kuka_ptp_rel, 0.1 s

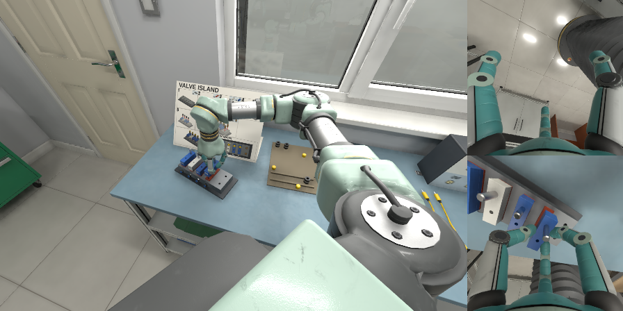R joints 78 48 -86 102 -132 105 1, 492 -266 865, 0 0 -100, -95 -32 1, 23, tips 0 -25 147, 13 9 146, -16 9 145. L joints -12 121 28 132 -88 96 -69, 310 331 1097, 0 0 -100, 0 -100 0, 142, tips 0 82 147, 71 -41 147, -71 -41 147. Torso joints 355. Base. Head -38 46. Camera 89 -48 1391, 55 -43 -72, -61 -79 0

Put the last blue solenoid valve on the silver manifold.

R: PTP_REL {A1 -0.10, A2 -0.09, A3 -0.02, A4 -0.04, A5 -0.06, A6 -0.08, A7 0.09}
R: GRIP(8.0)
L: PTP_REL {A1 0.01, A2 -0.03, A3 -0.04, A4 -0.03, A5 -0.03, A6 0.01, A7 -0.05}
